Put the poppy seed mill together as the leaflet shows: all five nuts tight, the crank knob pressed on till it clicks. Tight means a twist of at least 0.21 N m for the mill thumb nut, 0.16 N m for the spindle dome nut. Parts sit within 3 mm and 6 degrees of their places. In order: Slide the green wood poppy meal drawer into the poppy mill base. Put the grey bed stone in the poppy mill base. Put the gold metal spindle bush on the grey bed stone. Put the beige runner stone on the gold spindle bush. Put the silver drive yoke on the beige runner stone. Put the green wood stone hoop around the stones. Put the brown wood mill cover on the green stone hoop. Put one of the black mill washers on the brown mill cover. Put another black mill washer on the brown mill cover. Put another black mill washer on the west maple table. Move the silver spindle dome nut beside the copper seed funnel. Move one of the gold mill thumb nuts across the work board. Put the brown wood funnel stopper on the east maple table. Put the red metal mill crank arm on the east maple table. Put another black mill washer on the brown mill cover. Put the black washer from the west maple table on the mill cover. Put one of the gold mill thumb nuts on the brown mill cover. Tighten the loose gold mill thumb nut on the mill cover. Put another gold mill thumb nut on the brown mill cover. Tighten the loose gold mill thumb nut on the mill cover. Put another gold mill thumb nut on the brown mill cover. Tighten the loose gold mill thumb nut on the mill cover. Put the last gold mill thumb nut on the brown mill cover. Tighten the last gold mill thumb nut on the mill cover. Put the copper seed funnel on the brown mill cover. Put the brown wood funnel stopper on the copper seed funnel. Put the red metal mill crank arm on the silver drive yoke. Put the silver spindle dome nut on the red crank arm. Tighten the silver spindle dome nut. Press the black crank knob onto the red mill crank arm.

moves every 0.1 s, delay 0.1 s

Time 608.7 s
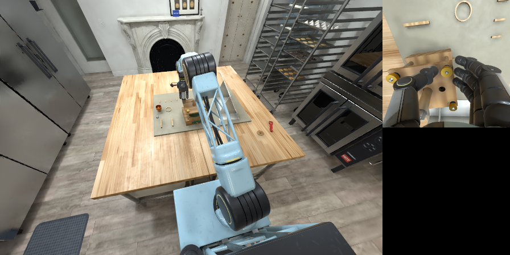C550 R484676477500600500487500599037t500469676i530528678m500529678r470528678e508562373

R501500500500454500500
R500500500500453500500
R501500500500453500500
R501500500500453501500
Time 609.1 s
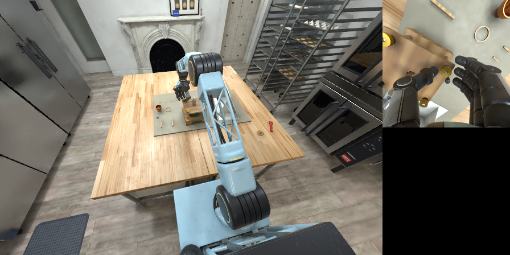C550 R484676477501600500427500568037t500469676i530528678m500529678r470528678e514562375

R501500500500454501500
R501500500500454500500
R500500500500453500500
R500500501500453500500
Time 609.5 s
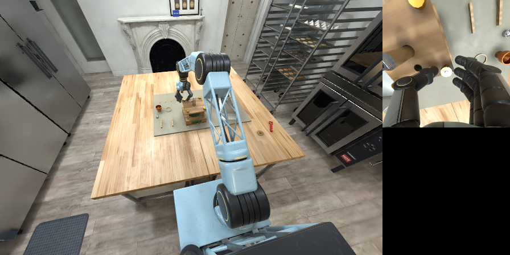C550 R484676477500600500400500506037t500469676i530528678m500529678r470528678e520562377

R501499500500453500500
R500500500500453500500
R500500500500454500500
R500500500500454500500
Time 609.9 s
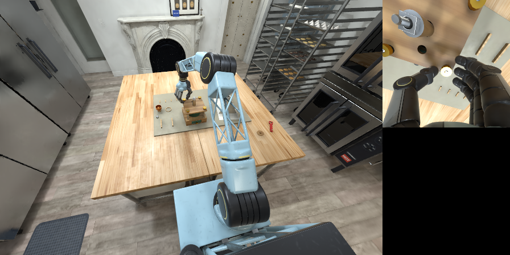C550 R484676477500600500420500440037t500469676i530528678m500529678r470528678e527564379

R501500500500454501500
R500500500500458501500
R500500500500465500500
R500500500500477500500
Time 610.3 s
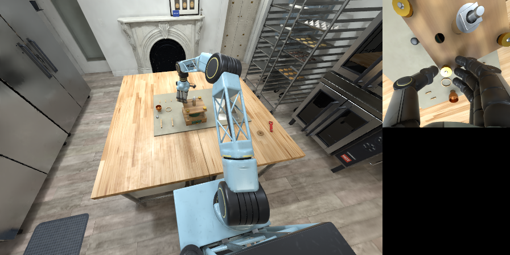C550 R484676477500600500474500403037t500469676i530528678m500529678r470528678e533566381

R500500500
hold
hold
Rt500502500i500498500m500497500r500498500
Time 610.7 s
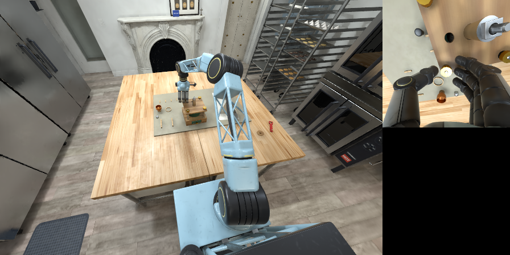C550 R484676477500600500495500400037t500469676i530528678m500529678r470528678e534567382

Rt500505500i500495500m500495500r500496500
Rm500495500
R500500500500501500500t500505500i500495500m500495500r500496500
R500500500500502500500t500505500i500495500m500495500r500496500
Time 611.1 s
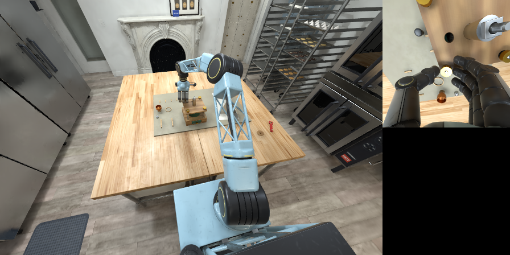C550 R484676477500600500494500400028t500473676i530524678m500524678r470525678e534567382

R500500500500504500500r500496500
R500499500500508500500t500502499i500500499m500499499r500501500
R500500499500513500500t500505498i500499499m500496498r500499499
R500500499500519500500t500509497i500497499m500494498r500497499
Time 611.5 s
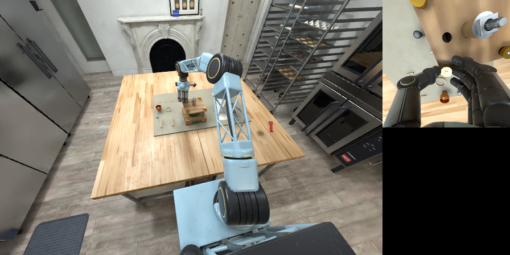C550 R484676477500600500485500401024t500476676i530521677m500523678r470522678e534567381

R500499500500526500500t500510496m500494498
R500499499500535500500t500510496i500496499m500493498r500496499
R500499499500542500500t500510497m500492498
R499499499500545500500
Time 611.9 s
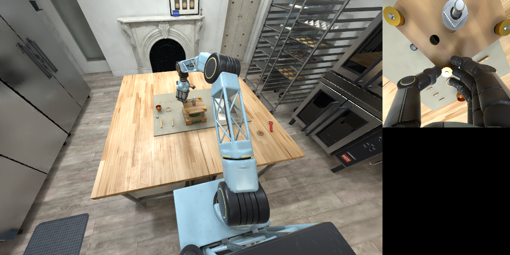C550 R484676477500600500445500417022t500478675i530517676m500523678r470518676e531565380

R499499499500546499500
R499499499500546499500i500499500m500491498r500499500
R499499499500546500500
R499499499500546500500
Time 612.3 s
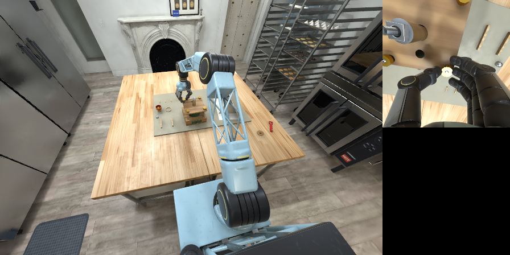C550 R484676477500600500405500470022t500478675i530516676m500523678r470517676e525563378

R499500499500546500500t500508497
R498500500500546500500t500507498
R498499500500546500500i500501501m500492498r500501501
R499500500500546500500t500507498
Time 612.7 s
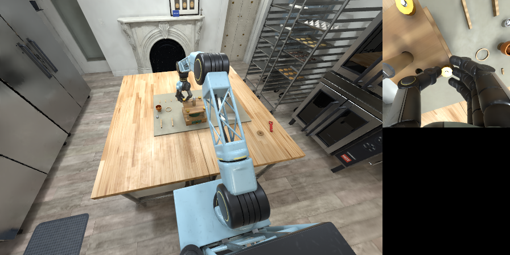C550 R484676477500600500407500537022t500477676i530515676m500522678r470517676e519562376

R499500500500546500500t500506498m500493498
R499500500499546500500i500501500m500494498r500501500
R499500500499545500500t500505498m500495498
R499500500500545499500i500501500r500501500
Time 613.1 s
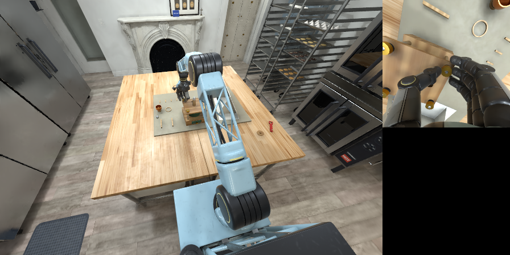C550 R484676477500600500451500587022t500477676i530517677m500522678r470518677e512562375

R499500499500546499500t500504499m500495499e480502494
R499500499500546500500t500505498m500494498
R499500500500546500500t500506498m500493498
R499500500500546500500m500492498
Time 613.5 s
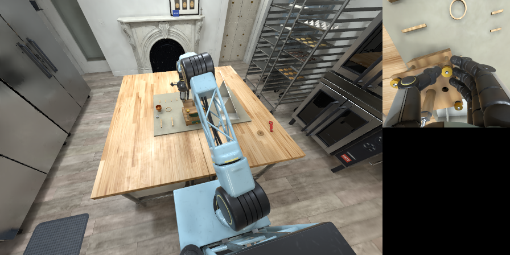C550 R484676477500600500517500599023t500477676i530517677m500523678r470519677e505562373

R499500500500546500500i500499500r500499500
R499500500500546500500
R499500500499546500500
R499500499499546500500m500493498
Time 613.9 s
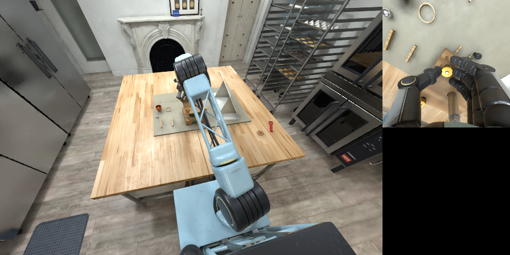C550 R484676477500600500575500566022t500478675i530517677m500523679r470518677e499563371

R500501499500545500500t500504499i500501500r500501500
R500500499500545499500t500503499
R500500499500546500500m500493498
R499501500500546500500t500502499
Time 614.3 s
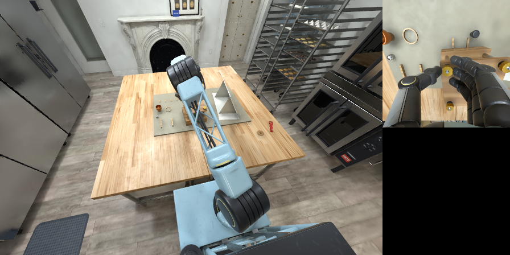C550 R484676477500600500600500504022t500478675i530517677m500524679r470519677e493566370

R499501499499546500500
R499501499499544500500t500503499m500491498e484510497
R500501499500538500500t500504499
R499501499500529500500i500499500r500499500
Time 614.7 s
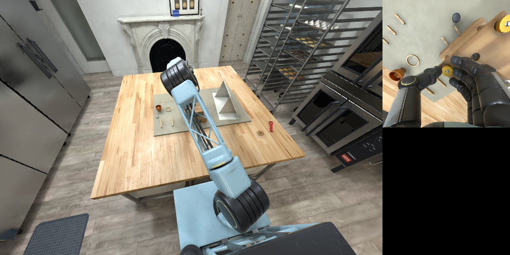C550 R484676477500600500581500442022t500478675i530518677m500524679r470519677e487569368

R499501499500516500500
R499501499m500493498
Rt500504499
Rt500503499i500501500r500501500
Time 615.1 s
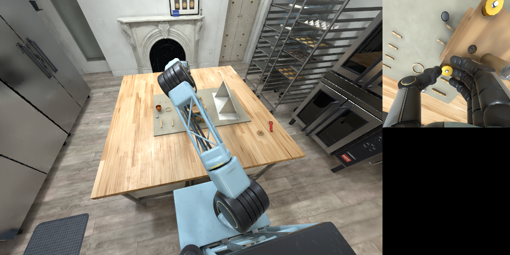C550 R484676477500600500568500426022t500478675i530517677m500523679r470518677e485570368

Rt500502499m500496499
R499501499499498500500t500501500i500501500m500499500r500501500
R499501499499496500500t500499500m500501500
R500501500500493500500
R500500500500490500500t500499500i500501500m500501500r500501500
R501499500500485500500t500498500i500502500r500502500
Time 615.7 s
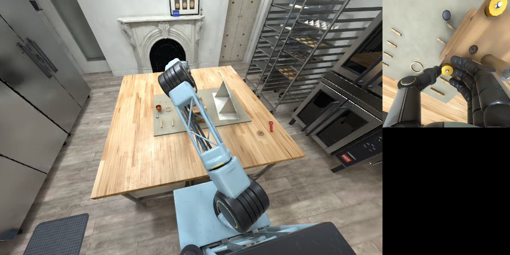C550 R484676477500600500571500430025t500477676i530518677m500525679r470519677e485570368

R501500500500478500500t500496500i500504500m500504500r500504500
R501500500501467500500t500493500i500509500m500506499r500507500
R500500500500459500500i500508501m500504499r500507501
R501499500500456500500i500506501m500501499
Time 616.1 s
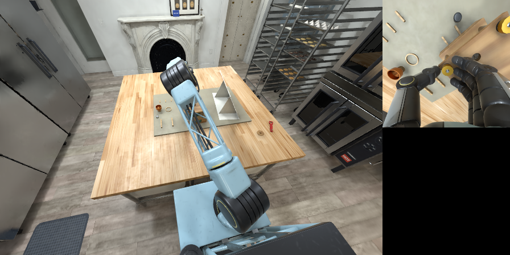C550 R484676477500600500590500457032t500473676i530522677m500528679r470523677e488568368

R501499500500455501500
R501499499500455501500i500502500m500499500
R500500499500454500500r500501500
R500500500500453500500
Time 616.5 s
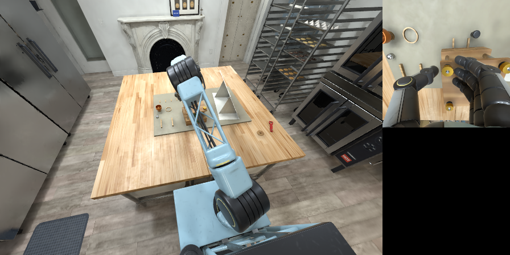C550 R484676477500600500598500522036t500470676i530528678m500529678r470528678e494566370

R500499500500453500500
R501499500500454501500
R501500500500454501500
R501500500500453500500
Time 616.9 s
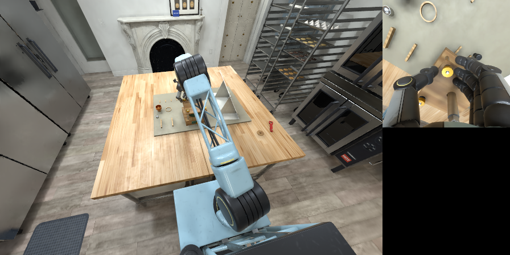C550 R484676477500600500561500579036t500470676i530529678m500529678r470528678e500563372

R501500500500453500500
R500499499500454500500
R501499500500454500500
R501499500500453501500
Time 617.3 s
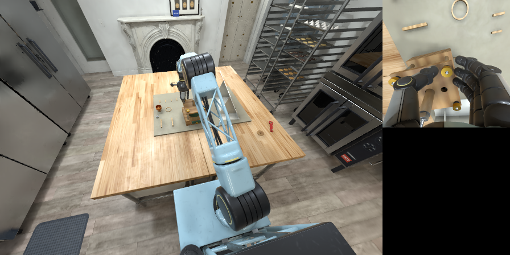C550 R484676476500600500496500600036t500470676i530529678m500529678r470528678e507562373

R501500500500453501500
R501500500500453500500
R501500500500454500500e511500503
R500500500500454500500
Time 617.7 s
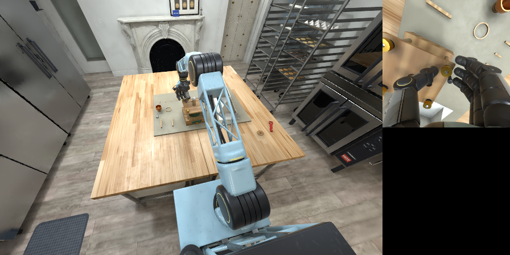C550 R484676477500600500433500574036t500470676i530529678m500529678r470528678e513562375

R501500501500453500500
R501500501500453501500
R501500500500453501500
R500500500500453500500
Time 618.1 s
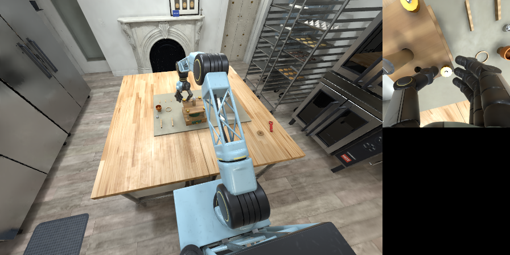C550 R484676477500600500401500514036t500470676i530529678m500529678r470528678e519562377

R500499500501454500500
R500500500500454500500
R500500500500453500500
R500500500500453500500
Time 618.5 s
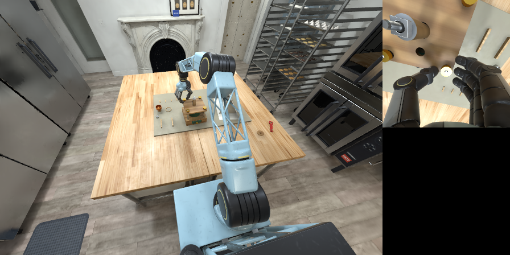C550 R484676477500600500415500447036t500470676i530529678m500529678r470528678e525563379

R500500500500454501500
R501500500500456501500
R501500500500461500500
R499500500500470500500
